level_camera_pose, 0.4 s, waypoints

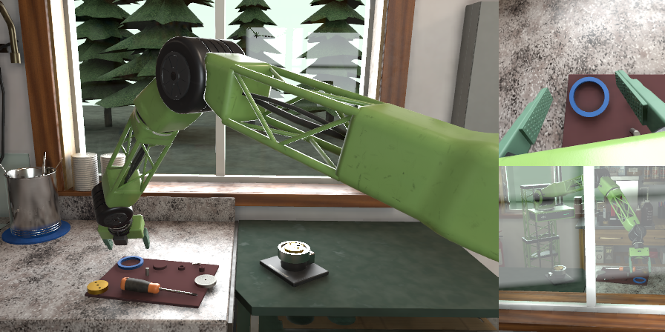R -342 512 1125, -6 74 66, 100 0 9, 94. Base. Camera 581, 0 24 97, 100 -1 0
R414628531494574566600500509094 B500500500

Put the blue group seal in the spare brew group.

R415639531493574566600500510081
